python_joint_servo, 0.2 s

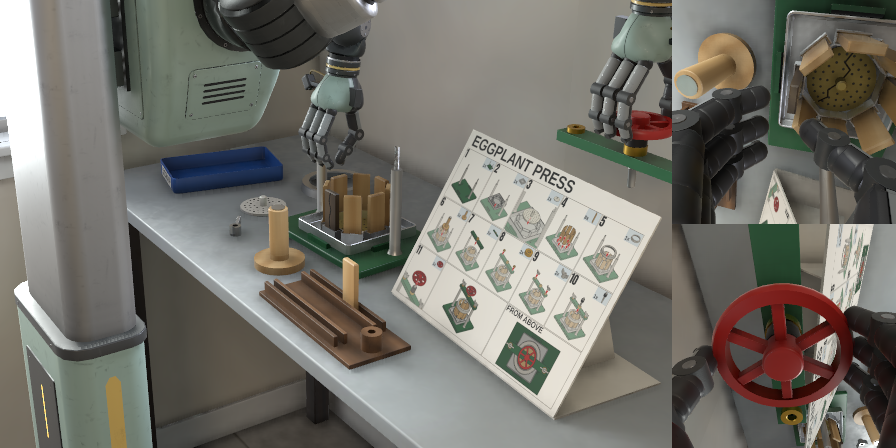R joints 129 38 -134 89 -73 30 -46, 583 -322 363, 0 0 -100, -100 0 0, 93, tips 0 -57 145, 23 48 147, 0 54 146, -23 50 147. L joints 103 42 -122 112 -68 9 -19, 437 226 177, -16 -1 -99, 99 6 -16, 21, tips 0 20 144, 23 -19 146, 0 -19 146, -23 -19 146. Torso joints 842. Base. Camera -488 -1219 780, 50 77 -39, 84 -54 0
right.servo_j([2.248, 0.661, -2.332, 1.548, -1.275, 0.525, -0.805])
right.gripper.move(0.093)
right.move_thumb(0.000, -0.057, 0.145)
right.move_index(0.023, 0.048, 0.147)
right.move_middle(0.000, 0.054, 0.146)
right.move_ring(-0.023, 0.050, 0.147)
left.servo_j([1.805, 0.734, -2.127, 1.963, -1.188, 0.159, -0.332])
left.gripper.move(0.021)
left.move_thumb(0.000, 0.020, 0.144)
left.move_index(0.023, -0.019, 0.146)
left.move_middle(0.000, -0.019, 0.146)
left.move_ring(-0.023, -0.019, 0.146)
torso.move(0.842)
base.move(0.000, 0.000, 0.000)

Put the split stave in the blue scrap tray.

right.servo_j([2.256, 0.664, -2.331, 1.553, -1.281, 0.527, -0.805])
right.gripper.move(0.078)
right.move_thumb(0.000, -0.019, 0.141)
right.move_index(0.023, 0.028, 0.145)
right.move_middle(0.000, 0.033, 0.146)
right.move_ring(-0.023, 0.030, 0.146)
left.servo_j([1.759, 0.717, -2.163, 1.934, -1.130, 0.112, -0.346])
left.move_thumb(0.000, 0.021, 0.145)
base.move(0.000, 0.000, 0.001)
